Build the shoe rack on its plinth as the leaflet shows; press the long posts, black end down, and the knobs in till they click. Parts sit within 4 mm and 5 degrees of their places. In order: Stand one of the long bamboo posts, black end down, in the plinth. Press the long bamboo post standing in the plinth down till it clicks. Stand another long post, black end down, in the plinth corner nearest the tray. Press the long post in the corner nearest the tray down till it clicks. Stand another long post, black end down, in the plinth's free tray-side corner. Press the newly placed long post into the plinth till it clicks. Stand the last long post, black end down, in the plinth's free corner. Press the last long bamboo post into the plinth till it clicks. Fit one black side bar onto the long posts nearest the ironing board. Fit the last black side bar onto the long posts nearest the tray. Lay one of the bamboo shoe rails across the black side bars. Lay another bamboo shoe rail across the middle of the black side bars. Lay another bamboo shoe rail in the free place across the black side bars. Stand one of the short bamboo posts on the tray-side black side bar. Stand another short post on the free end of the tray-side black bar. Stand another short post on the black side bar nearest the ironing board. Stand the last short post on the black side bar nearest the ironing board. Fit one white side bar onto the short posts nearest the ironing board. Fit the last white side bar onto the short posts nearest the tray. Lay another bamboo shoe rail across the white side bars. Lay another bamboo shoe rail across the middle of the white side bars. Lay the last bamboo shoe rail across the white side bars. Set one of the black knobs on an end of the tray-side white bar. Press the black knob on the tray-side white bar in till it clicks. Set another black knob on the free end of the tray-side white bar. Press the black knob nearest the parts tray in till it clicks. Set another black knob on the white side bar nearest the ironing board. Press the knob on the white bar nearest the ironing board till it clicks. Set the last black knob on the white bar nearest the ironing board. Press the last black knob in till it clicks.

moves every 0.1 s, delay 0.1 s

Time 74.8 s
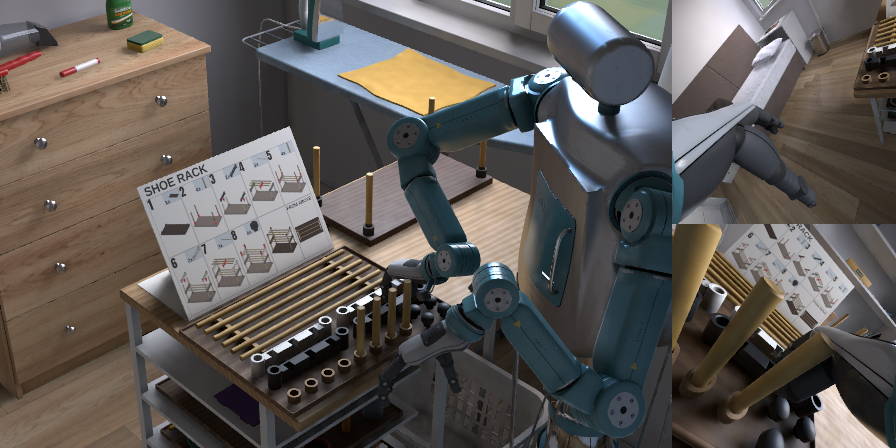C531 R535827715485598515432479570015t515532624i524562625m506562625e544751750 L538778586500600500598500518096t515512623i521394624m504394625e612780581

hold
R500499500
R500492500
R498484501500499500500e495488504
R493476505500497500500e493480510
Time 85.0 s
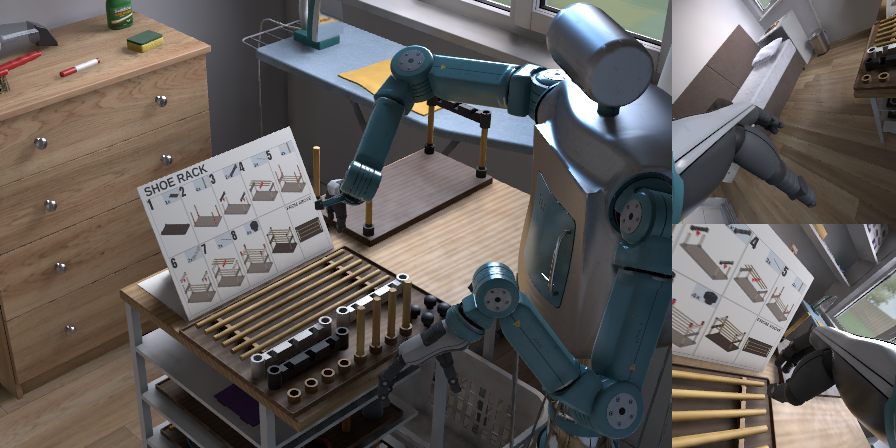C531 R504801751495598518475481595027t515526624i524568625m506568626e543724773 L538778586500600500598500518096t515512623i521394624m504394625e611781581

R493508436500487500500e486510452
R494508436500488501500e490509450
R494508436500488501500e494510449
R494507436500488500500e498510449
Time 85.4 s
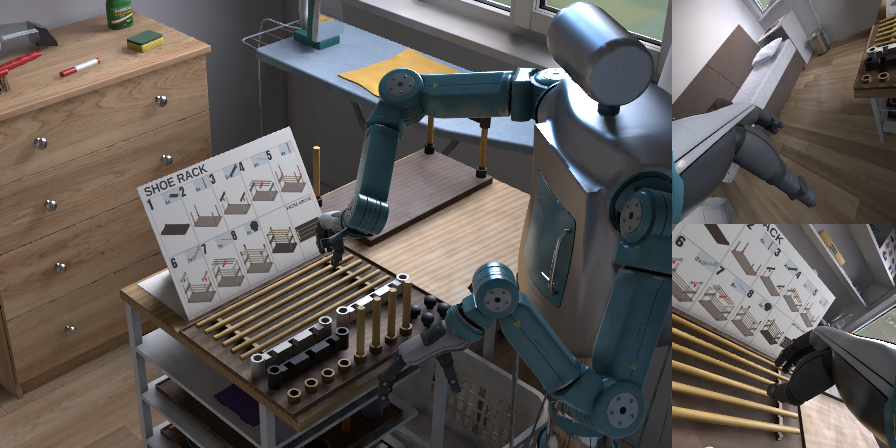C531 R500805723491598518458480588027t515526624i524568625m506568626e537727751 L538778586500600500598500518096t515512623i521394624m504394625e612780581

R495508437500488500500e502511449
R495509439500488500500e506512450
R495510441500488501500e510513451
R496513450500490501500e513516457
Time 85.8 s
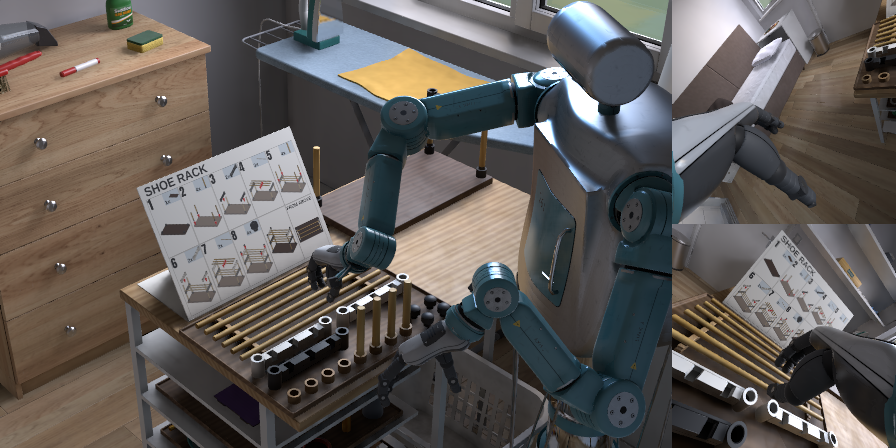C531 R497809696489598516442480579027t515526624i524568625m506568626e538732728 L538778586500600500598500518096t515512623i521394624m504394625e612780581

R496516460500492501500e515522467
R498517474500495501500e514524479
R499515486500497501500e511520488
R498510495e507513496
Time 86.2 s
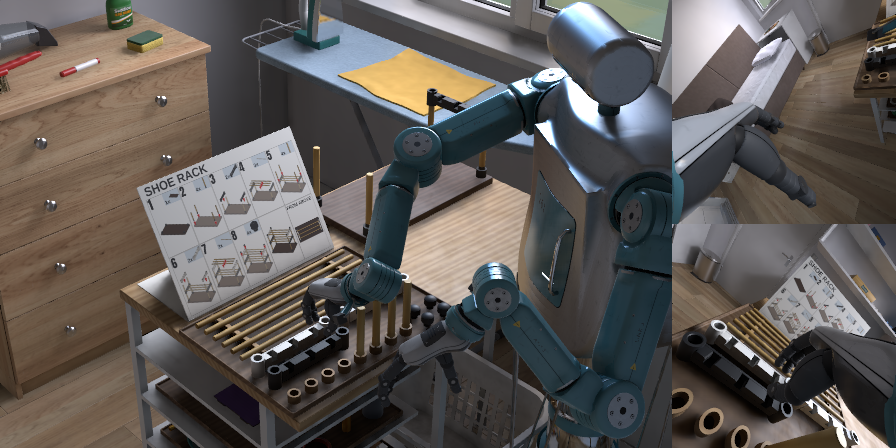C531 R496815678486598516434479572027t515526624i524568625m506568626e544741713 L538778586500600500598500518096t515512623i521394624m504394625e612781581

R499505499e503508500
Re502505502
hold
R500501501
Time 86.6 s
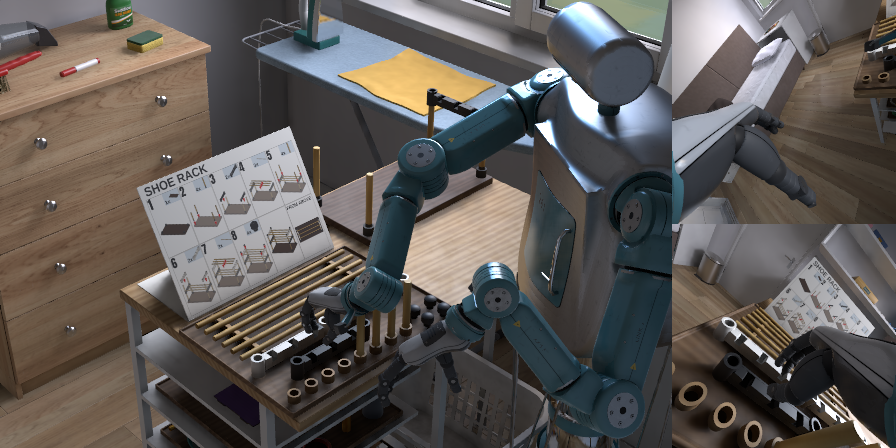C531 R496818676485598515433479571027t515526624i524568625m506568626e546745711 L538778586500600500598500518096t515512623i521394624m504394625e612780581

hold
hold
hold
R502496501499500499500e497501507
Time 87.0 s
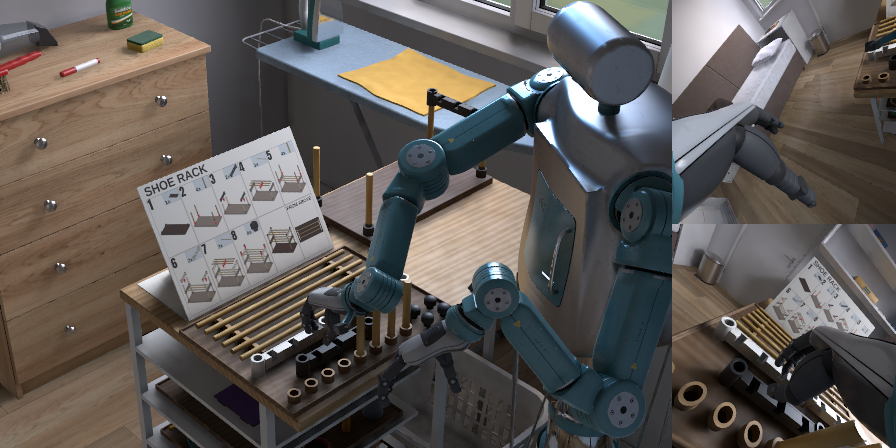C531 R496818676485598515433479571027t515526624i524568625m506568626e546746712 L538778586500600500598500518096t515512623i521394624m504394625e612780581

R505492502498500497500e494499514
R508491503496500496500
R508491504494500495500
R507494503494500494500
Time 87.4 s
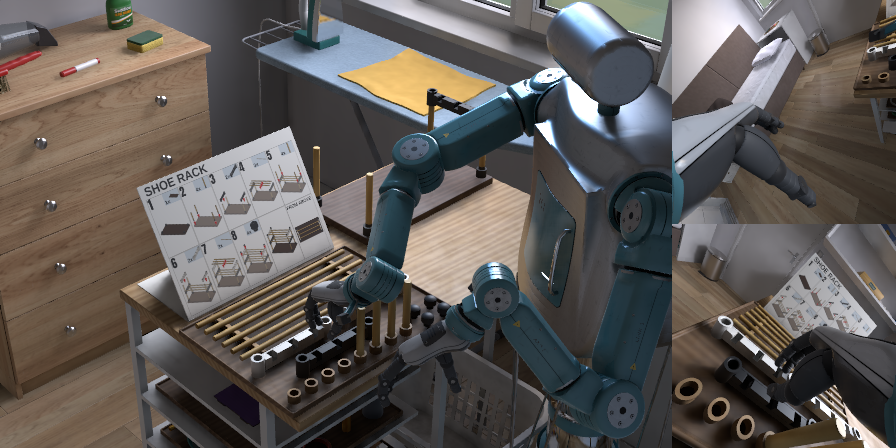C531 R498815677489599511432485572027t515526624i524568625m506568626e544745716 L538778586500600500598500518096t515512623i521394624m504394625e612781581

R504498503494500493500
R502503502494500494500
R502506501495500496500
R501508501497500497500
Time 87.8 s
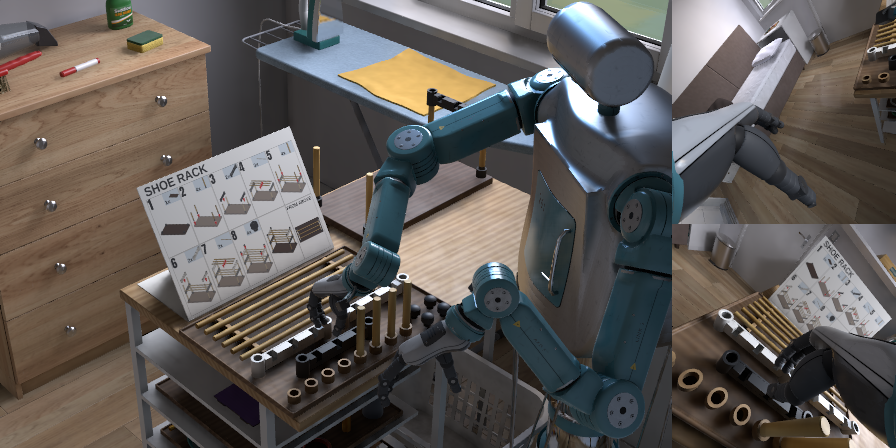C531 R500815678498600502431497573027t515526624i524568625m506568626e541744723 L538778586500600500598500518096t515512623i521394624m504394625e612781581

R501509501
R501507500
R500503500
hold
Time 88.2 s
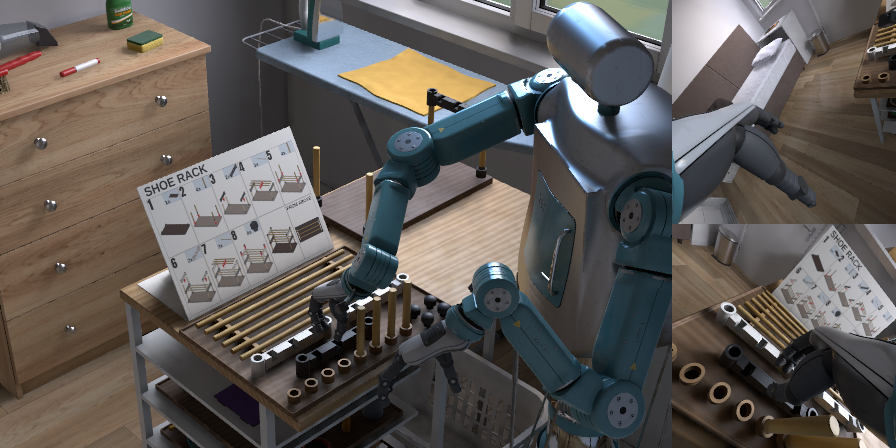C531 R501818678500600500431500573027t515526624i524568625m506568626e542746724 L538778586500600500598500518096t515512623i521394624m504394625e612781581

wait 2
R500504500
R500508500
R500512500500501499500
R500515501
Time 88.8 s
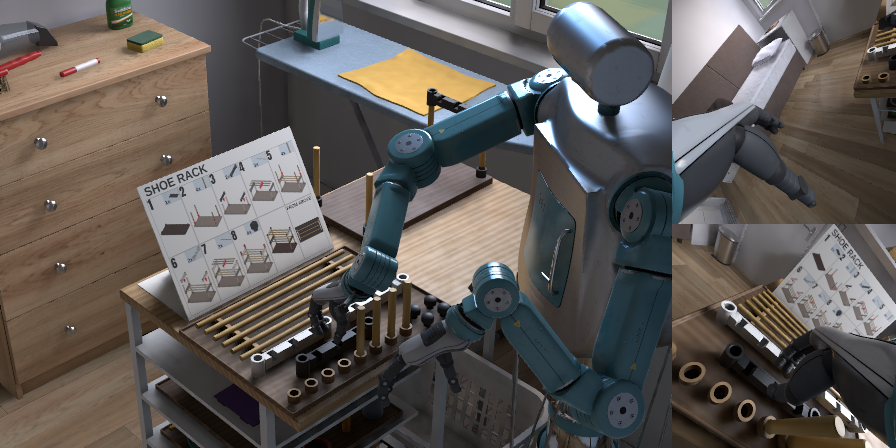C531 R501819678500600500431500573027t515526624i524568625m506568626e542747724 L538778586500600500598500518096t515512623i521394624m504394625e612781581

R500516501
R500513500t500503500i500497500m500496500
R500509500t500506500i500495500m500494500
R500505500i500495500m500494500
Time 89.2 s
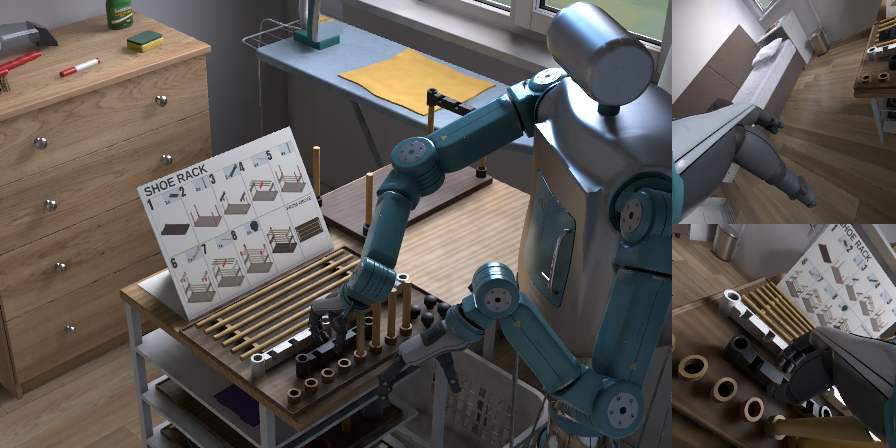C531 R501826678501600500432501573026t515526624i524567625m506567626e544750722 L538778586500600500598500518096t515512623i521394624m504394625e612781581

Rt500505500i500495500m500494500
Rt500499500i500495500m500499500
Rt501504499i499498500m500497499
Rt502514496i499495498m500493497
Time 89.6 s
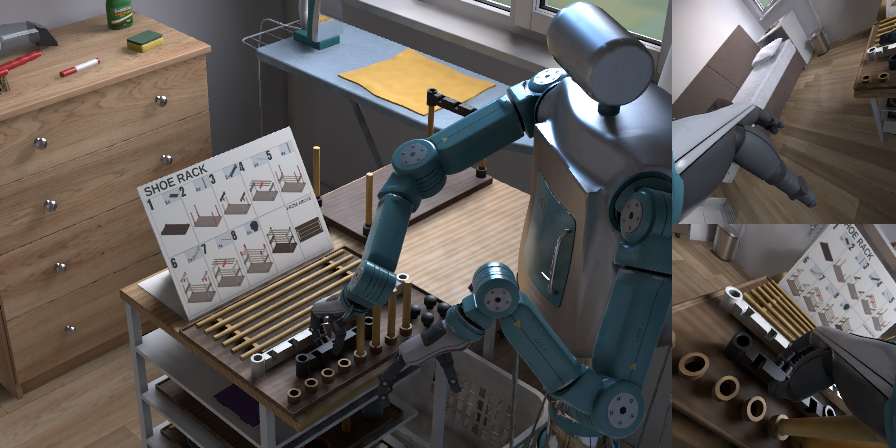C531 R501827678501600500432500573017t515529625i524562626m507562626e545751722 L538778586500600500598500518096t515512623i521394624m504394625e612781581

Rt502523492i498492496m499490495
Rt503525491i498490496m499489495
Rm499488494
Rt502523492m499488495
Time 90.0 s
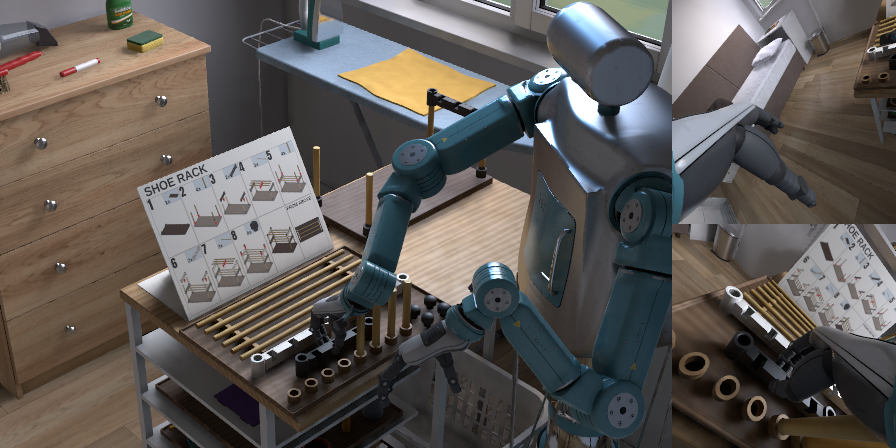C531 R501827678501600500432501573014t515532624i523561625m506561625e545751722 L538778586500600500598500518096t515512623i521394624m504394625e612781581

R500498500i499489497
R499492500
R498484501500499500500
R496474505500498500500
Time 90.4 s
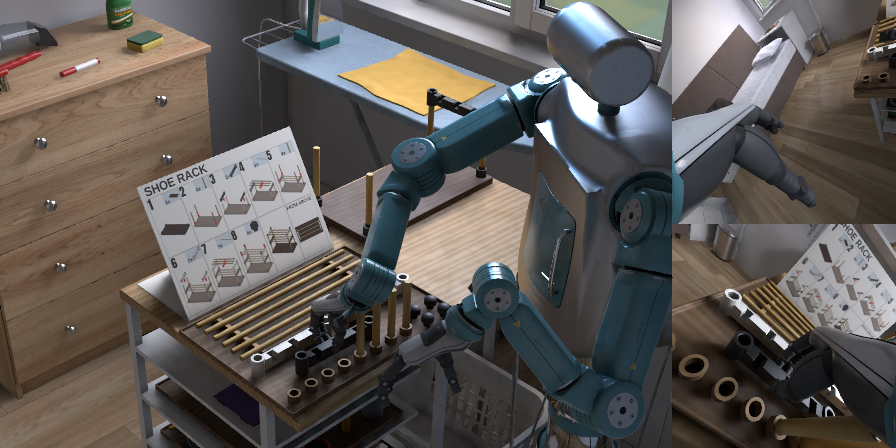C531 R500825678501600500432501573014t515532624i524561625m506561626e544750722 L538778586500600500598500518096t515512623i521394624m504394625e612781581

R494468512500496500500
R495467523500492500500
R498469534500488500500
R501472546500484500500e494476563
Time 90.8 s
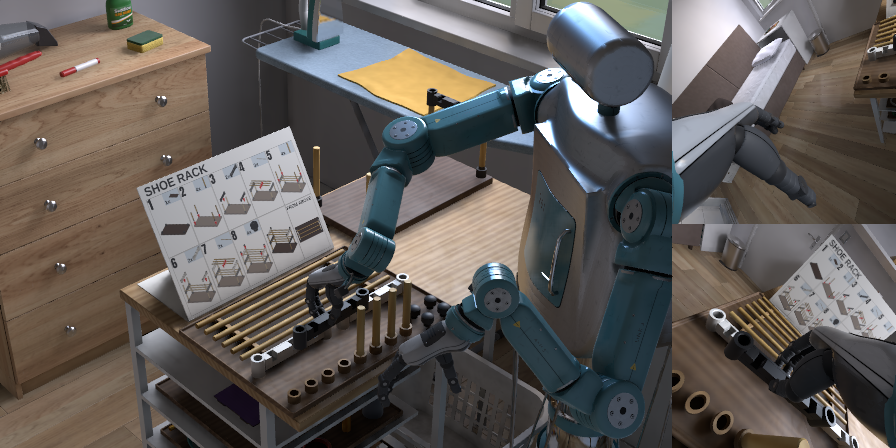C531 R499812685500600500425500566014t515532624i524561625m506561626e540744733 L538778586500600500598500518096t515512623i521394624m504394625e612781581

R503475555500481499500e502475572
R505478560500479499500e512476577
R506479561500478499500e522477577
R506480562500478499500e532478574
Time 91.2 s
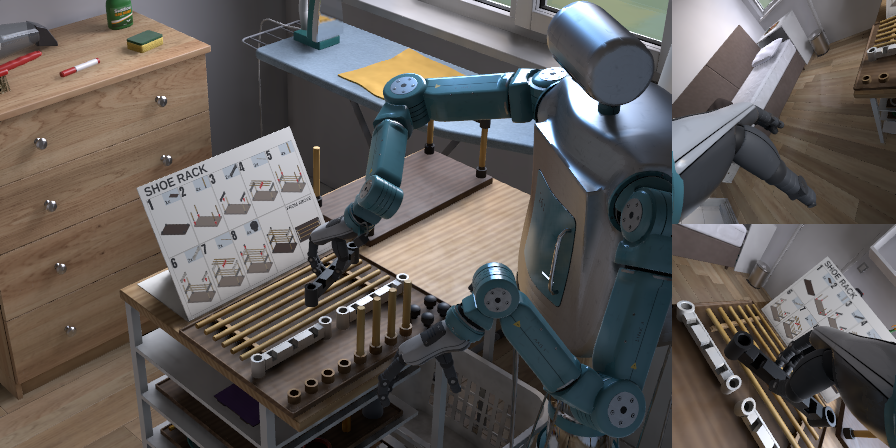C531 R500801709500600500409500542014t515532624i524561625m506561626e541733763 L538778586500600500598500518096t515512623i521394624m504394625e612780581

R506480562501478500500e542479570
R506480562501477500500e551480565
R507480562500477499500
R507481562500478499500
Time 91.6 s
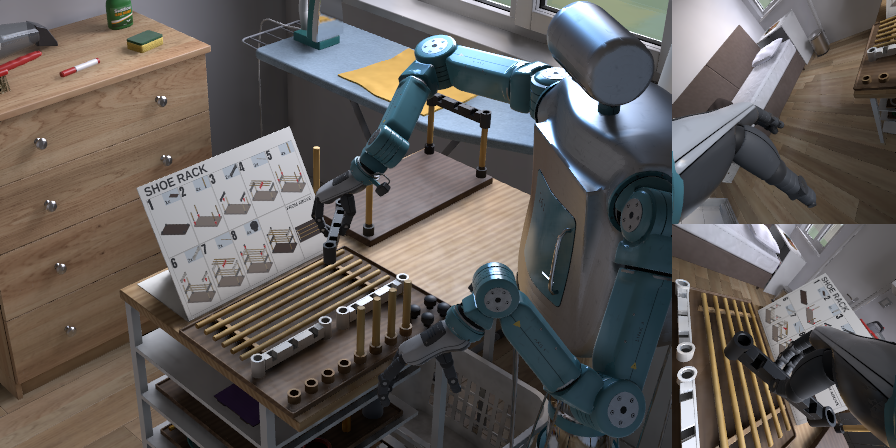C531 R503792736500600500400500508014t515532624i524561625m506561626e558724793 L538778586500600500598500518096t515512623i521394624m504394625e612780581

R506480562500478500500
R506480561500478500500
R505481561500478500500
R505482560501478500500
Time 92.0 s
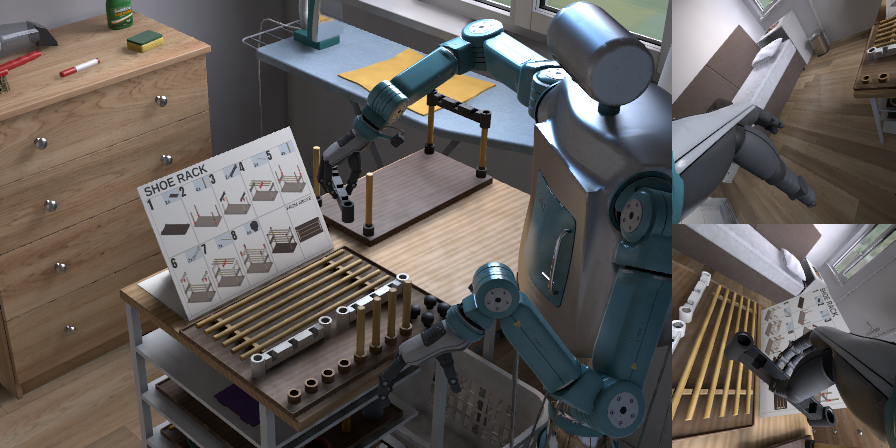C531 R506784763501600500403500476014t515532624i524561625m506561626e585721810 L538778586500600500598500518096t515512623i521394624m504394625e612781581

R505482559501478500500
R506484557501479499500
R506487554500479500500
R505494546500482500500
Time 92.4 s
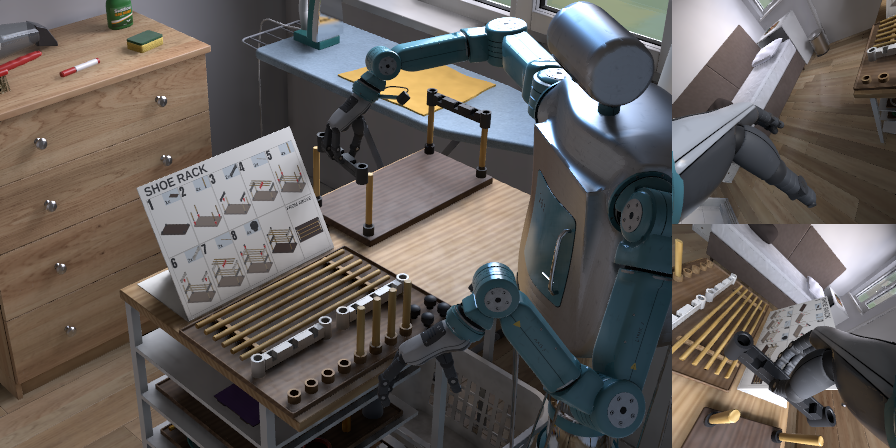C531 R509776788501600500415501447014t515532624i524561625m506561626e597721814 L538778586500600500598500518096t515512623i521394624m504394625e612781581

R504501536500486500500
R502507523501490500500
R501512513501494500500
R501510506
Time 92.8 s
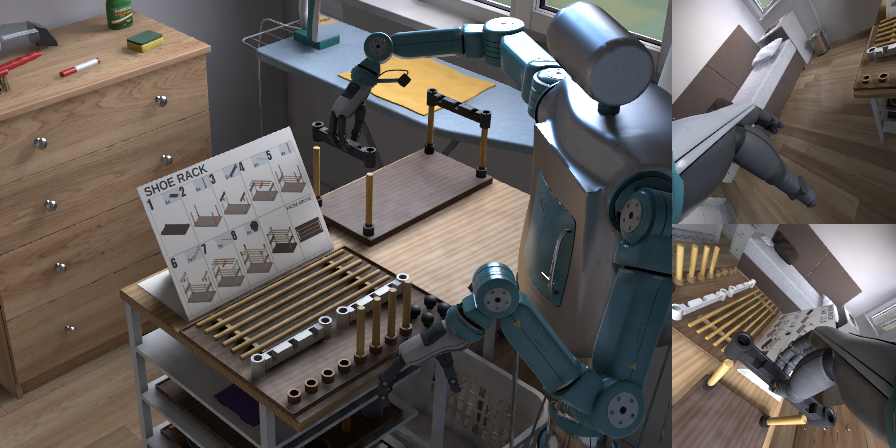C531 R510777802500600500427500432014t515532624i524561625m506561626e596721813 L538778586500600500598500518096t515512623i521394624m504394625e612781581

R500505502
R500502500t501523492i498489496
hold
hold
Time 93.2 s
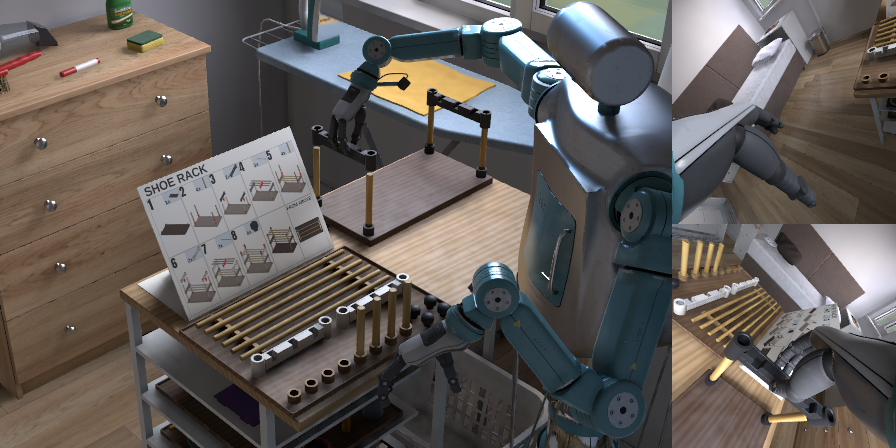C531 R510780803500600500427500431014t514532624i524561625m506561626e595721813 L538778586500600500598500518096t515512623i521394624m504394625e612781581

hold
R500501500500499501500
R500504500
R500505500500499502500
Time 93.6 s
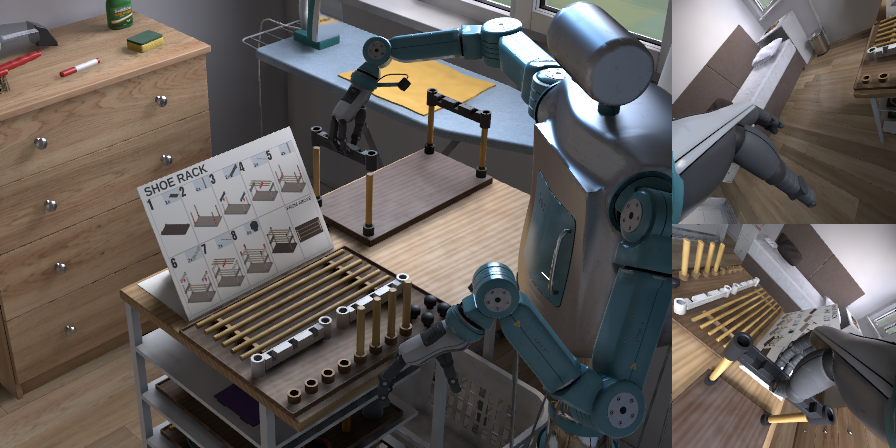C531 R510780803499600500428500431014t514532624i524561625m506561626e595721813 L538778586500600500598500518096t515512623i521394624m504394625e612780581

R499505500
R500506500500500501500
R500506500
R500505500
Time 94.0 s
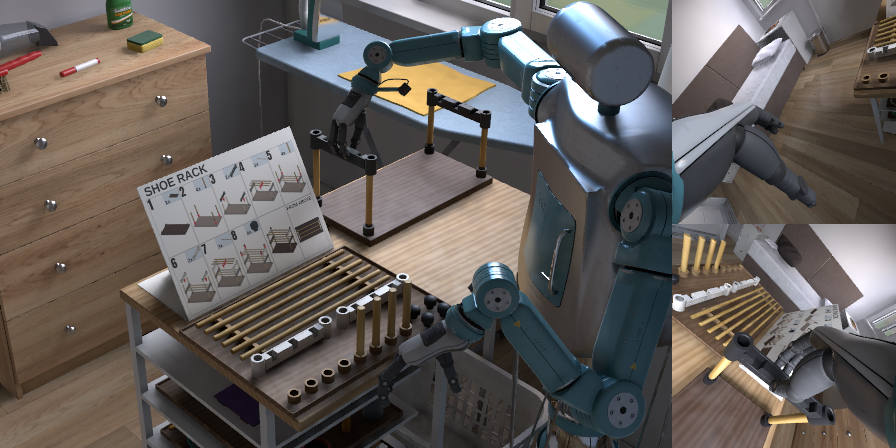C531 R510783803498600500428498430014t514532624i524561625m506561626e595721813 L538778586500600500598500518096t515512623i521394624m504394625e612781581

R500505500
R500506499
R500506499
R501507500
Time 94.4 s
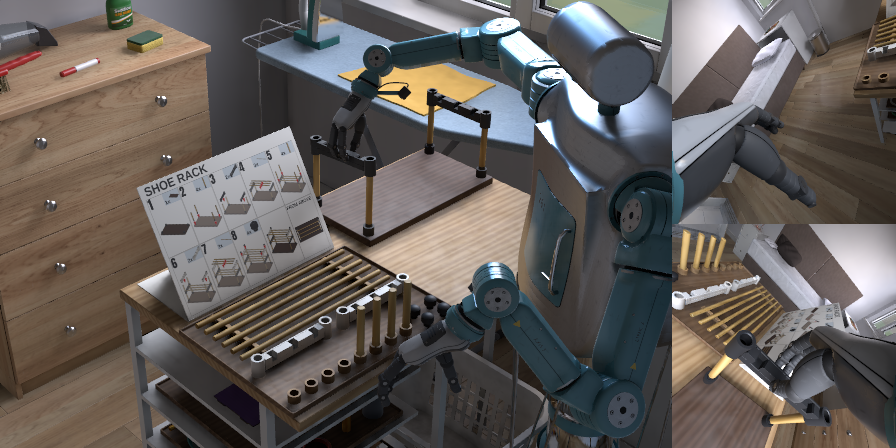C531 R510785803497600500428498430014t514532624i524561625m506561626e595721813 L538778586500600500598500518096t515512623i521394624m504394625e612780581

R501506500
R501504500
R500502500
hold
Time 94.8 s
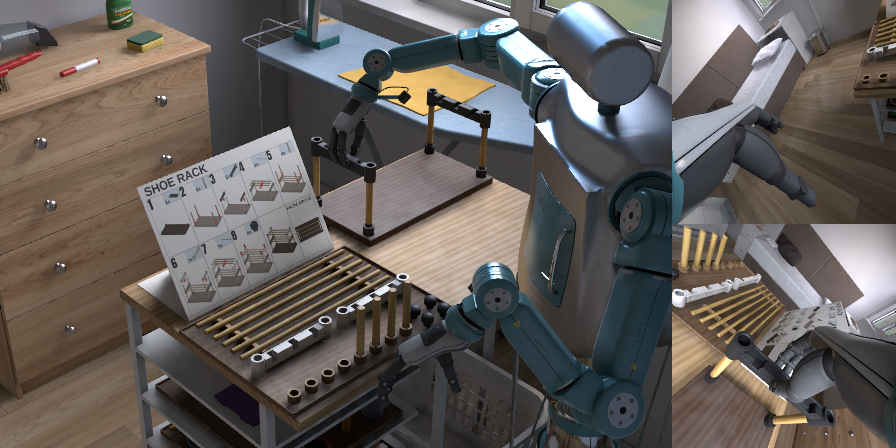C531 R510787803497600500428498430014t514532624i524561625m506561626e594721813 L538778586500600500598500518096t515512623i521394624m504394625e612781581

hold
R500499500t502519493i498490496m500490495
R500498500t501508498i499496499m500496498
Rt500499500i500501500m500501500
hold
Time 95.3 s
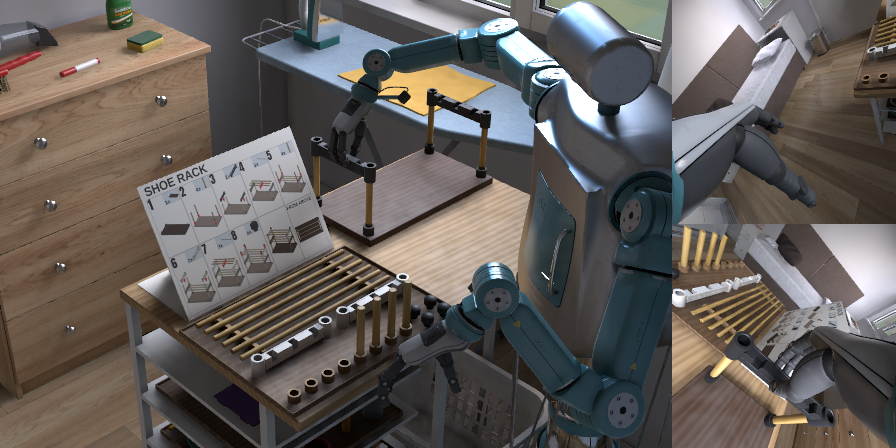C531 R510787803498600500428498430015t514531624i523561625m506561626e594721813 L538778586500600500598500518096t515512623i521394624m504394625e612781581

Rt500499500i500502500m500501500
Rt500498500i500502500m500502500
Rt500496500i500504500m500505500
hold
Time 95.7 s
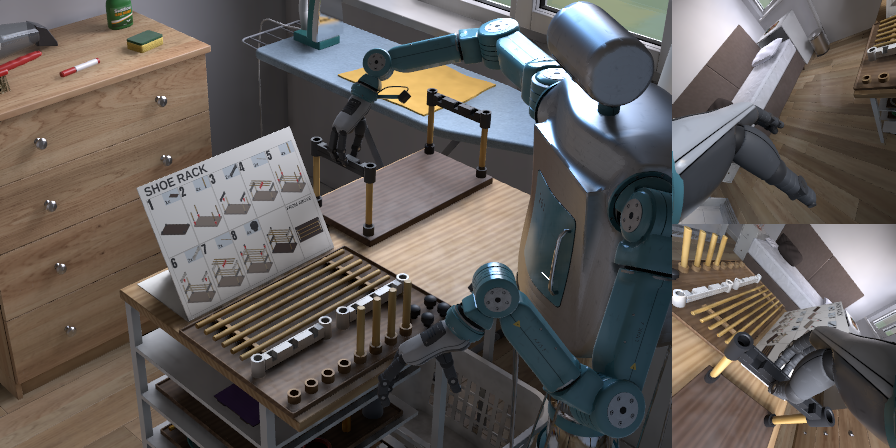C531 R510787803498600500428498430019t514529625i524564625m506564626e594721813 L538778586500600500598500518096t515512623i521394624m504394625e612781581

R500494500t501498500
R500487499t501503500i500498500m501497499
R497482495500503500500t501506499
R493480490500506500500t500502500i500499500m500498500
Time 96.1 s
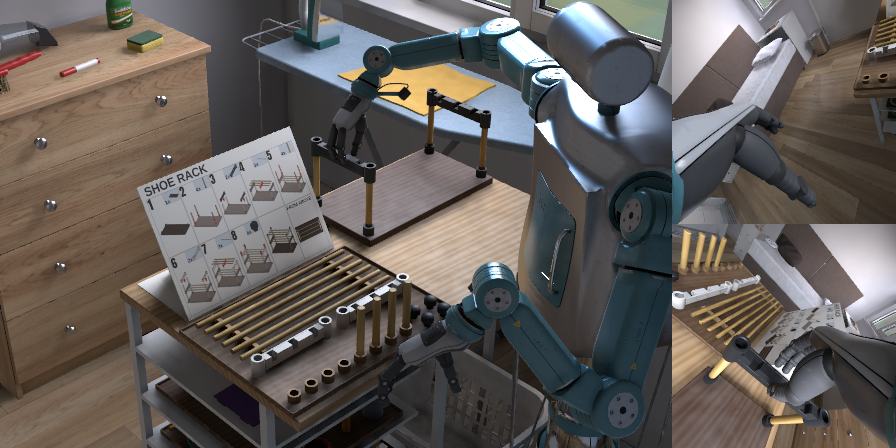C531 R510784803497600500428498430025t515527625i524567625m506567626e595721813 L538778586500600500598500518096t515512623i521394624m504394625e612781581

R489485482500510500500t500501500i500499500m500499500
R484492475500514500500
R481501470500519499500
R479509467500522499500
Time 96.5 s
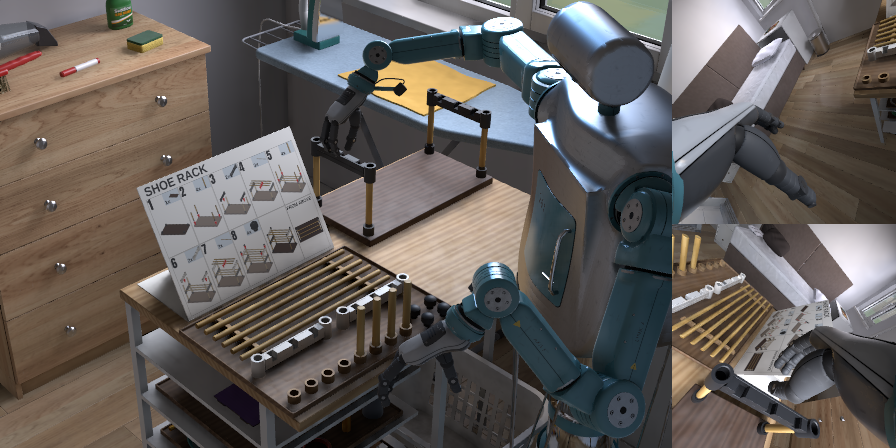C531 R505778796498600501419499441020t515529624i524565625m507564625e595721813 L538778586500600500598500518096t515512623i521394624m504394625e612781581

R479515464499524500500
R479519463499524500500
R479521464499524500500e469500489
R479522464500525501500e463500484
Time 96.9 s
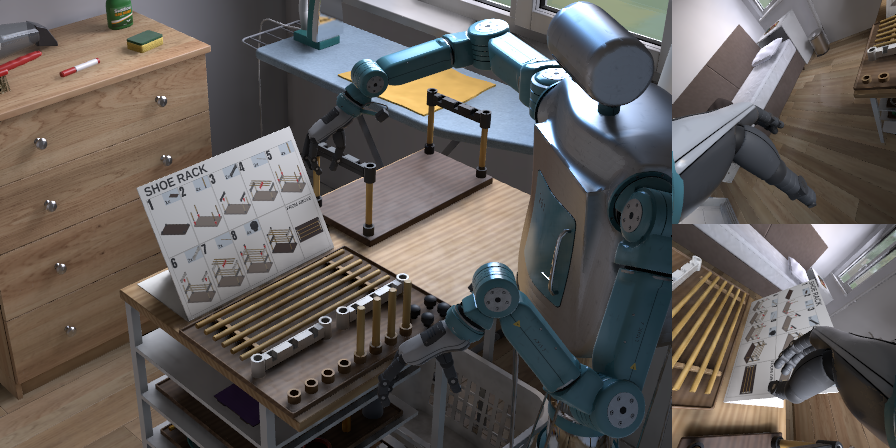C531 R496784781499600501404500472019t515530624i524564625m507564625e586721811 L538778586500600500598500518096t515512623i521394624m504394625e612780581

R479521464500525501500e459501479
R480523465500525500500
R479523465500525500500
R480523465500525500500
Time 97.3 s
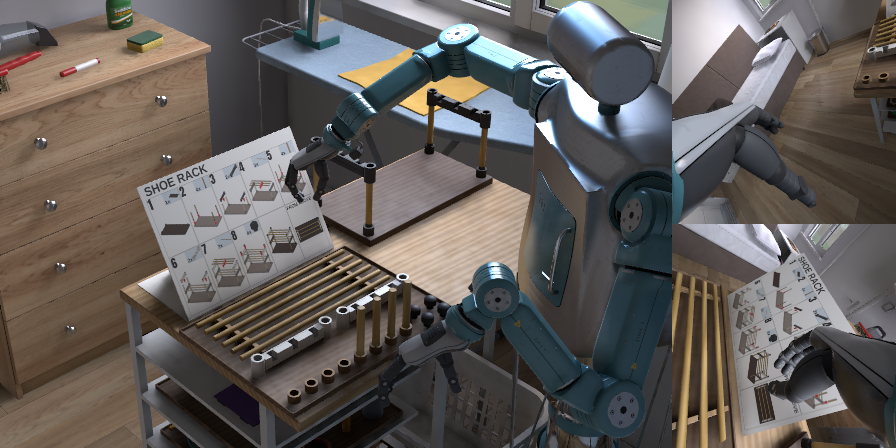C531 R487793765500600501400500508019t515530624i524564625m507564625e569722802 L538778586500600500598500518096t515512623i521394624m504394625e612780581

R480523465500525500500
R480524465500525500500
R480525466500524501500
R481526468500523501500
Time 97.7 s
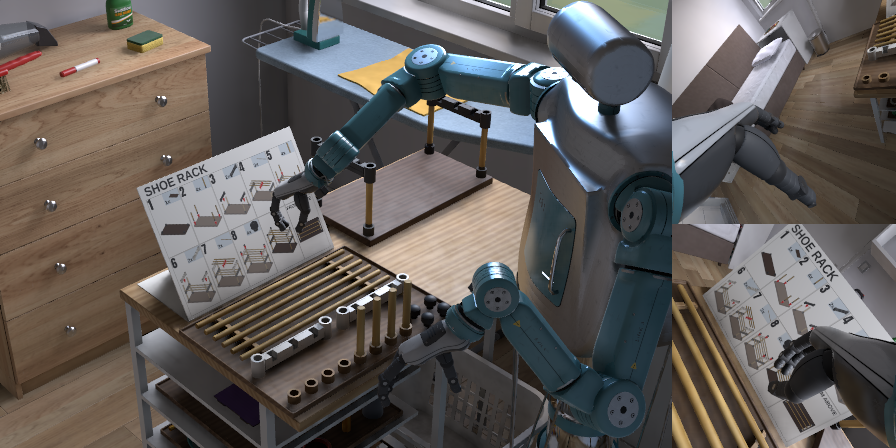C531 R478804750501600501410500544019t515530624i524564625m507564625e551728784 L538778586500600500598500518096t515512623i521394624m504394625e612780581

R484528472500520500500e478519447
R487529477499516500500
R492525486500510501500
R497520493500505501500
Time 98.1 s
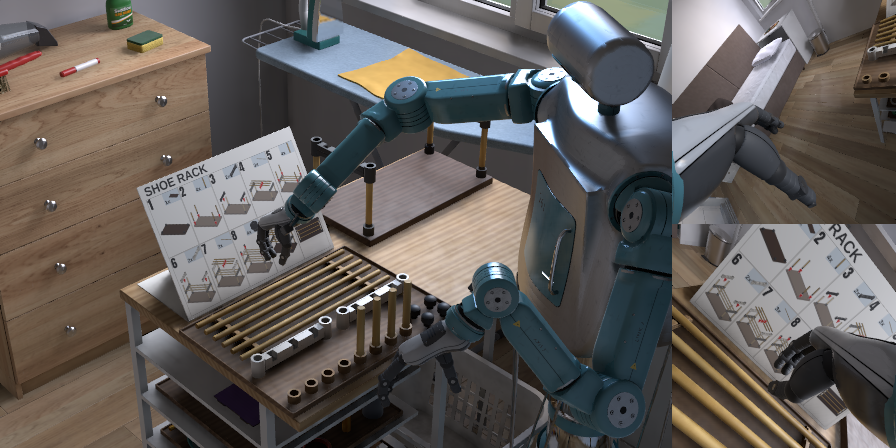C531 R471816737501600500428501569019t515530624i524564625m507564625e541737762 L538778586500600500598500518096t515512623i521394624m504394625e612780581

R499512498
R499506500
R499502500500500500500
hold
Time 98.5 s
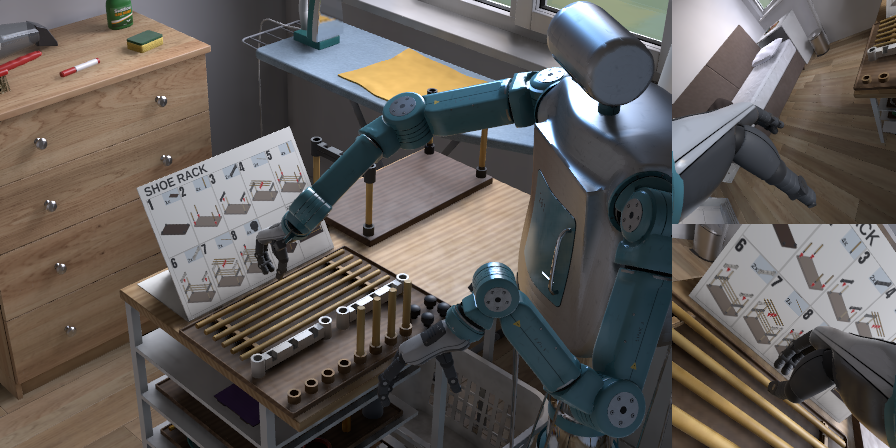C531 R470822736500600500431500572019t515530624i524564625m507564625e541742757 L538778586500600500598500518096t515512623i521394624m504394625e612780581

hold
R500503501
R499507502
R499512501
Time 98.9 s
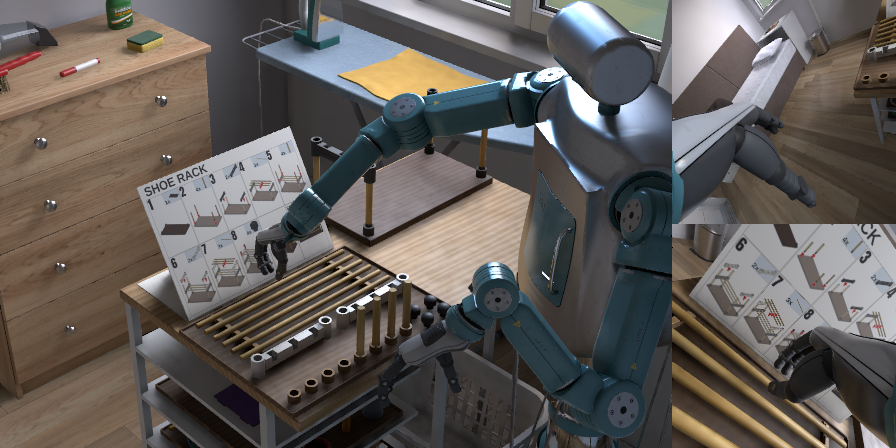C531 R470822736500600500431500572019t515530624i524564625m507564625e541742756 L538778586500600500598500518096t515512623i521394624m504394625e612780581

R499514501
R500514500
R500512500t500503500i500497500m500497500
R501508500t500505500i500495500m500495500
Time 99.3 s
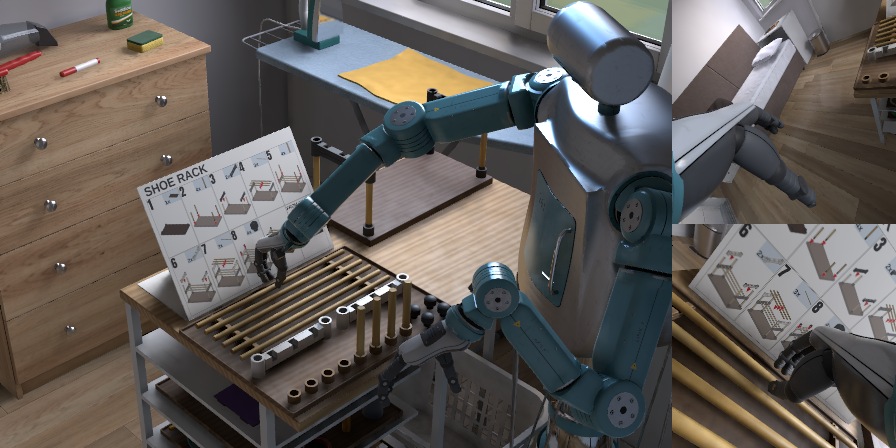C531 R469828736500600500431500572019t515530624i524564625m507564625e542745753 L538778586500600500598500518096t515512623i521394624m504394625e612780581

R501504499i500495500m500495500
R501502499t499500500i500495500m500495500
Rt500499500i500495500m500495500
Ri500494500m500494500
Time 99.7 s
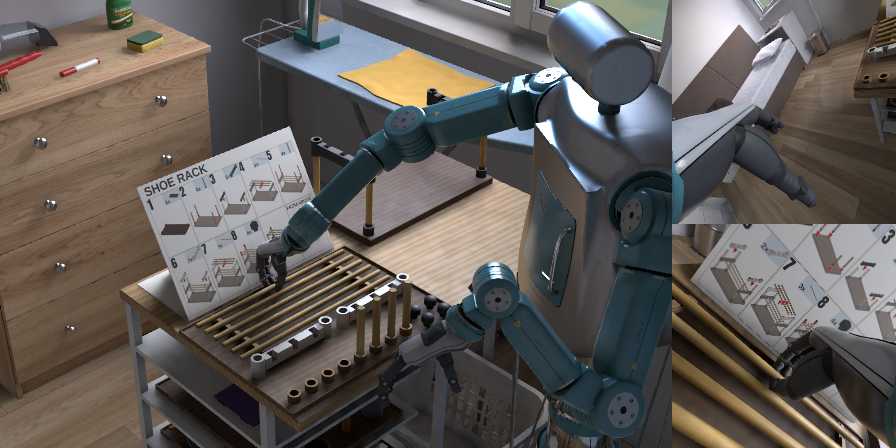C531 R470830736500600500431500572011t515533625i524559626m507559626e542747752 L538778586500600500598500518096t515512623i521394624m504394625e612780581

Ri500494500m500500499
Rt501508498i499498499m499498499
Rt501514496i499496498m499496498
Rt502518494i498494496m499493496
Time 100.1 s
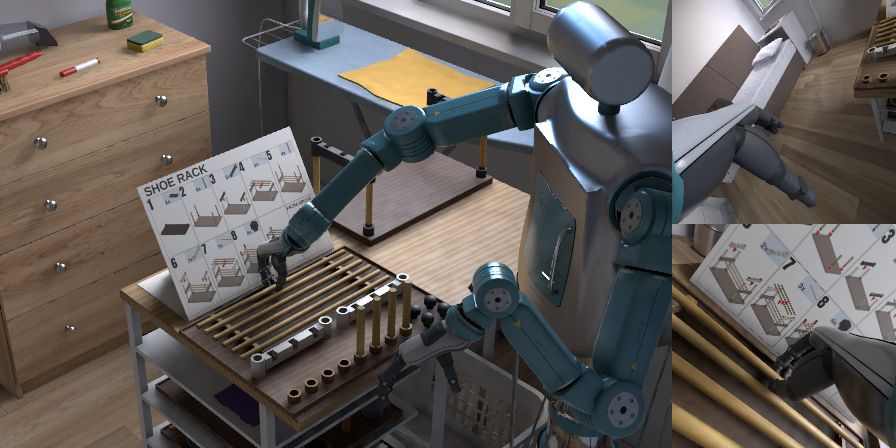C531 R470830736500600500431500572009t515531625i524555626m507556625e542747752 L538778586500600500598500518096t515512623i521394624m504394625e612780581

hold
Ri498491497m500492496
R500498500t501515495
R500492500
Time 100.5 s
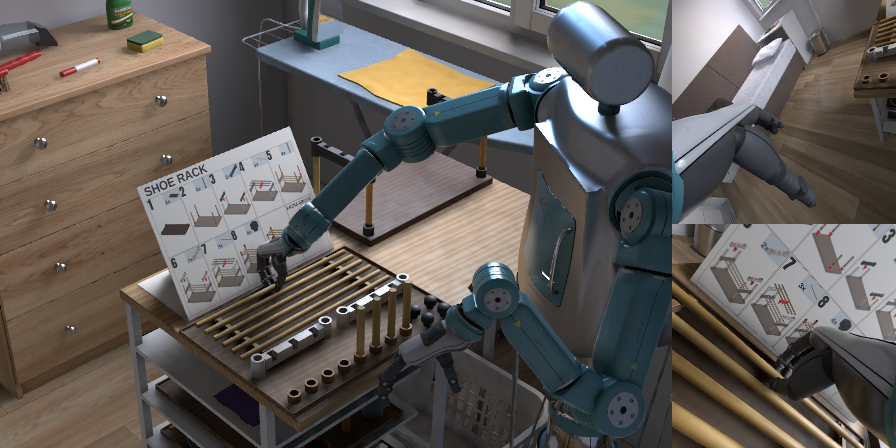C531 R470830736500600500431500572007t515534624i524556625m506556625e542747752 L538778586500600500598500518096t515512623i521394624m504394625e612780581

R500484501
R500472504e497480516
R501461508
R501451513
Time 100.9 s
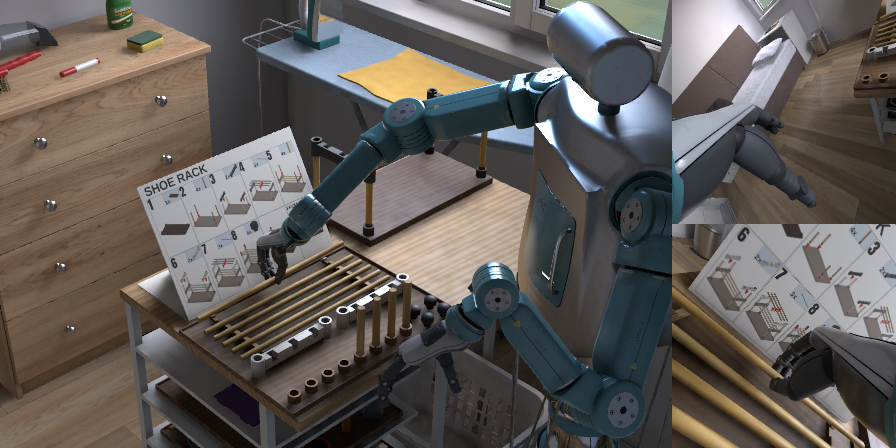C531 R470823737500600500431500572006t515534624i524555626m507556625e541742757 L538778586500600500598500518096t515512623i521394624m504394625e612780581

R502445518
R502441522e506467532
R504442524e508468530
R506446526e512473529
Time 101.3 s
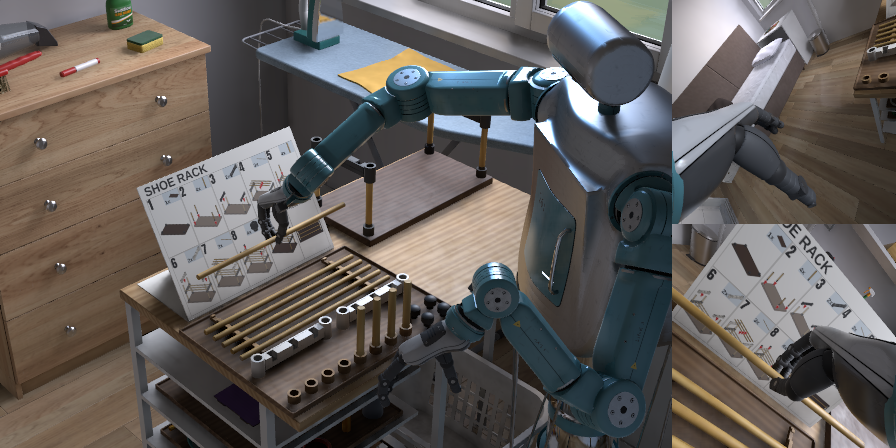C531 R470800744499600500431500572006t515534624i524555626m507556625e543729770 L538778586500600500598500518096t515512623i521394624m504394625e612780581

R509452529e515479529
R513463533e520482531
R518473537
R524482544
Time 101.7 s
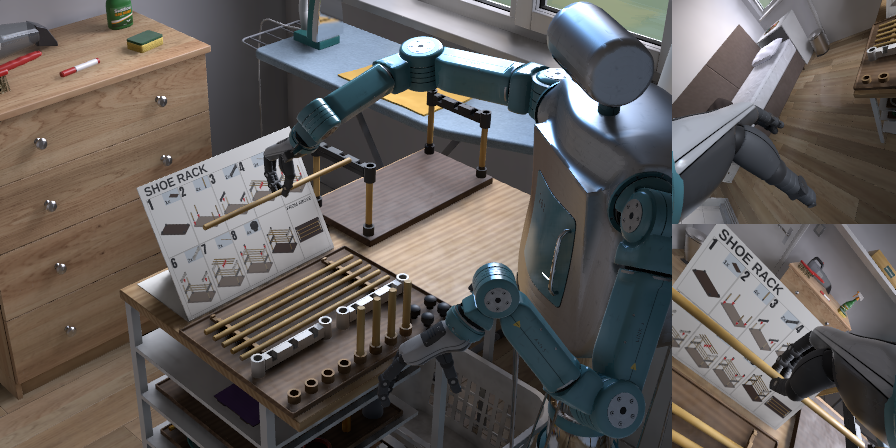C531 R475780756500600500431500572006t515534624i524555626m507556625e550719783 L538778586500600500598500518096t515512623i521394624m504394625e612780581

R530489550
R533493553
R533495554
R534496554
